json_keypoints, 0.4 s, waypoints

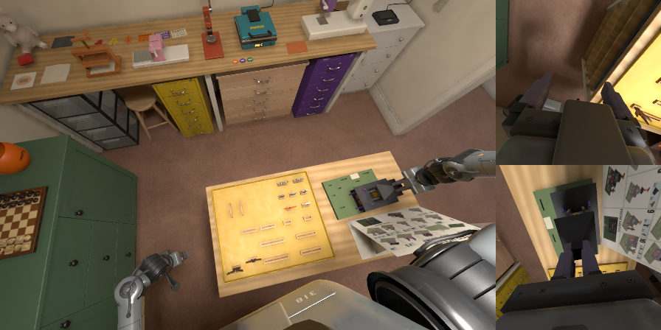R 142 -708 272, 0 0 -100, -99 13 0, 17. L 240 300 158, 0 0 -100, 7 -100 0, 93. Base. Head -23 69. Camera 211 -22 1051, 33 -14 -93, -39 -92 0
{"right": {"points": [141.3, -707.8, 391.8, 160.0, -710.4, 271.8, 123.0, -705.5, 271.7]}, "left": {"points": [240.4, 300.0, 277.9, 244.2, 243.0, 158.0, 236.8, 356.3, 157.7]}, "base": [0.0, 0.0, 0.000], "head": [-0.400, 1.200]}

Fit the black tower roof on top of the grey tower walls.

{"right": {"points": [138.3, -715.9, 375.0, 148.4, -717.9, 255.0, 128.6, -715.3, 255.0]}, "left": {"points": [240.5, 300.4, 278.0, 244.3, 243.6, 158.1, 236.9, 356.8, 157.9]}, "base": [0.0, -0.2, 0.000]}
